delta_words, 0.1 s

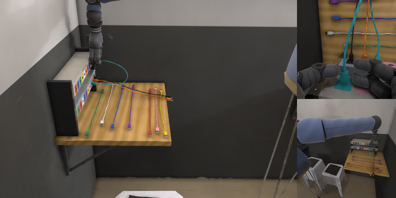R -280 497 1385, -5 98 20, -6 20 -98, 23, tips 0 -23 158, 15 22 160, -15 22 160. Base. Camera 1557, 0 47 88, 100 -1 0

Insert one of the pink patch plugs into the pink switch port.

R right 5 up 10 close 1t500499500i500501500m500500500 B500500500
